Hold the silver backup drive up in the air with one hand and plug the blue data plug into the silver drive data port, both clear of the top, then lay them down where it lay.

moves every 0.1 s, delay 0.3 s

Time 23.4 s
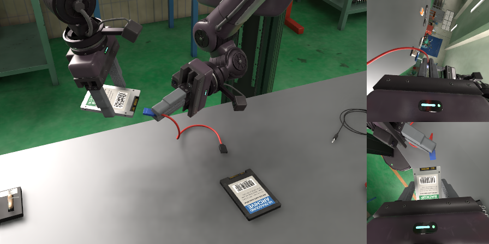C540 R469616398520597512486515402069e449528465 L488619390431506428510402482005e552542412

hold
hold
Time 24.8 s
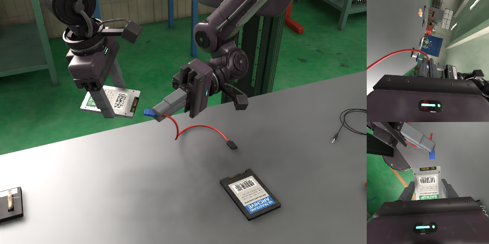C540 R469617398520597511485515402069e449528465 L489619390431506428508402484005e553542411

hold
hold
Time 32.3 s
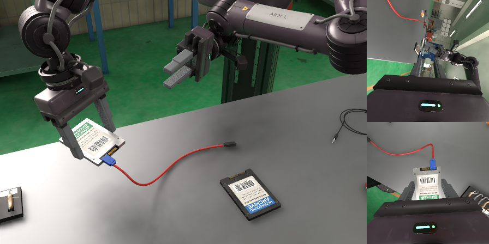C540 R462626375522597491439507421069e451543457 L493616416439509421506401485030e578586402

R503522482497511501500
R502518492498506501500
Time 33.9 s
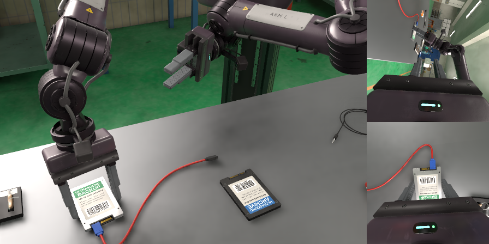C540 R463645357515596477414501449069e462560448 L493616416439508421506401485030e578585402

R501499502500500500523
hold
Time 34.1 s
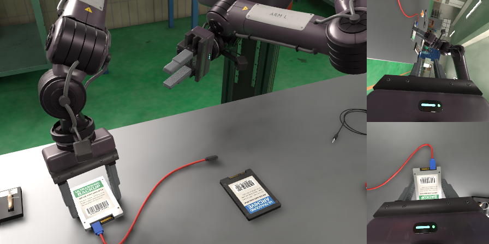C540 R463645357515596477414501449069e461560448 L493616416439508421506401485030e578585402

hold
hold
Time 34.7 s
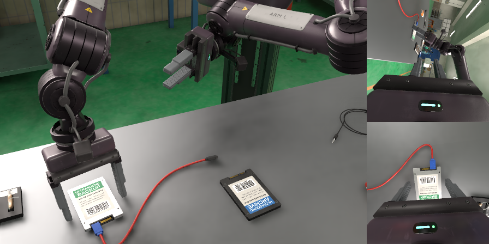C540 R463645357515596477414501449092e462560448 L493616416439508421506401485030e577585402

R500479505
R502473511
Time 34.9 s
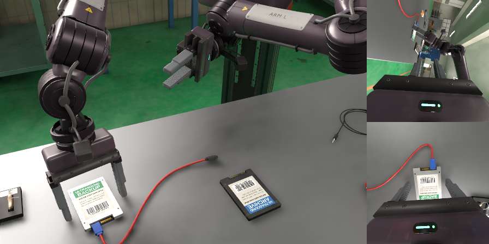C540 R463645357515596477414501449092e462560448 L493616416439508421506401485030e578585402

R503473517
R503475521 L500499501
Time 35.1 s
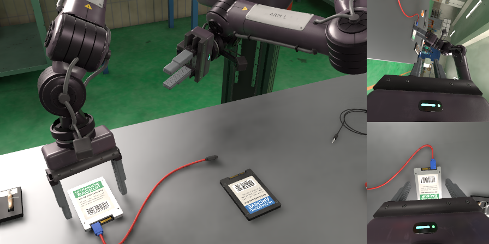C540 R463642357515596477414501449092e461558449 L493616416439508421506401485030e578585402

R503480520500500500500
R503485515
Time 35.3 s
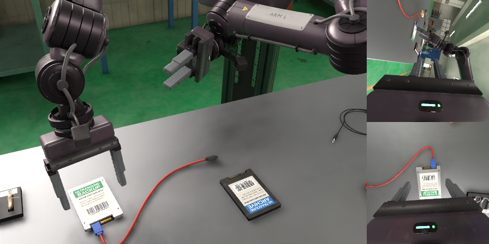C540 R464637359515596477414501449092e458554451 L493616416439508421506401485030e578585402

R502491510
hold
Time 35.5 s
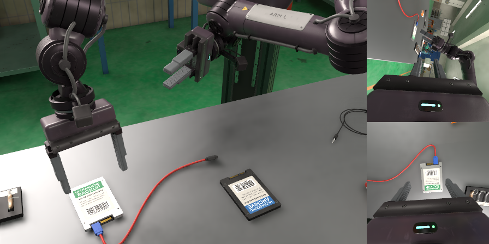C540 R464631363515596477414501449092e452550455 L493616416439508421506401485030e577585402

R501499502
hold
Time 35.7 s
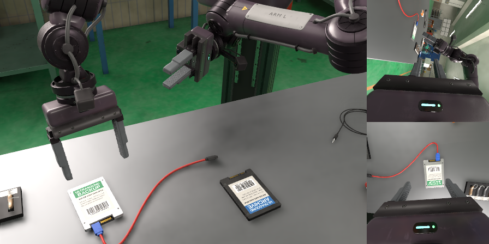C540 R465628367515596476414500449092e448547457 L493616416439508421506401485030e577585402

hold
hold
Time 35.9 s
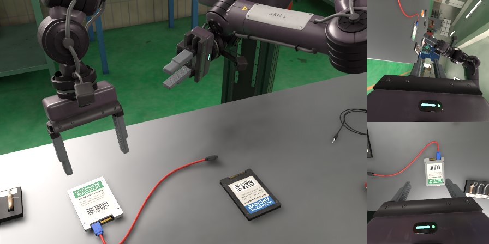C540 R465627367515596477414501449092e447546458 L493616416439508421506401485030e577585402

hold
R501500500
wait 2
R500499501
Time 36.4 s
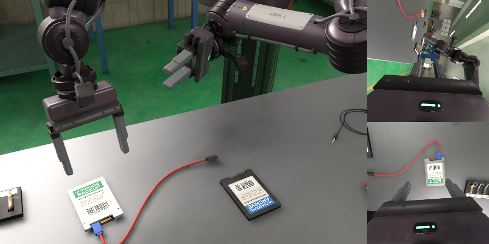C540 R465627367515596477414501449092e447546458 L493616416439508421506401485030e577585402

hold
hold
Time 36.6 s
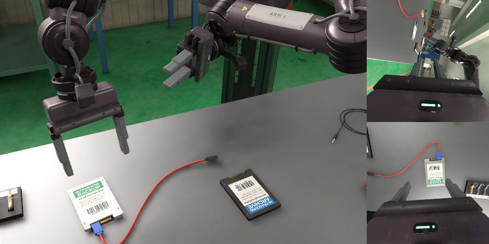C540 R465627367515596477414501449092e448546458 L493616416439508421506401485030e577585402

hold
hold
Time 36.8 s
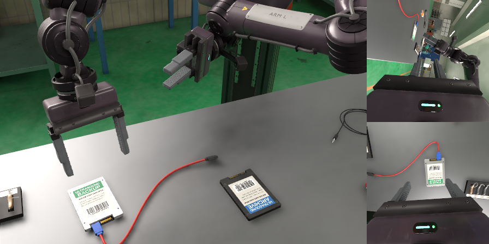C540 R465627367515596477414501449092e448546458 L493616416439508421506401485030e577585402

hold
hold
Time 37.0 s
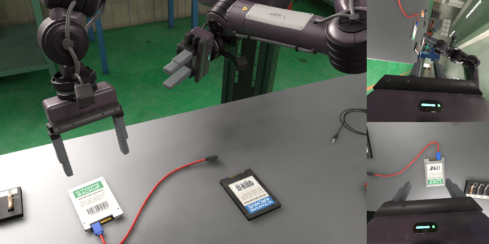C540 R465627367515596477414501449092e448546458 L493616416439508421506401485030e577585402

hold
hold
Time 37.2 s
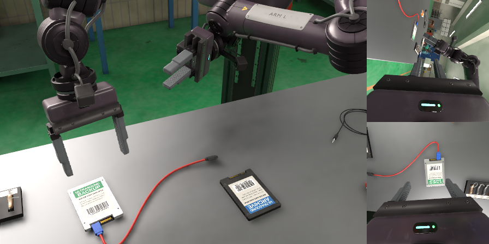C540 R465627367515596477414501449092e448546458 L493616416439508421506401485030e577585402

hold
hold
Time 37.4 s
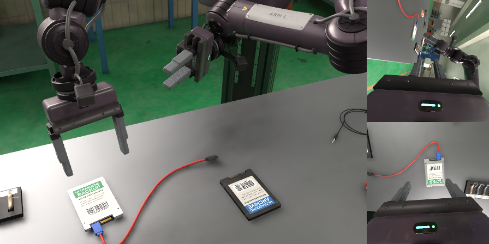C540 R465627367515596477414501449092e448546458 L493616416439508421506401485030e577585402

done
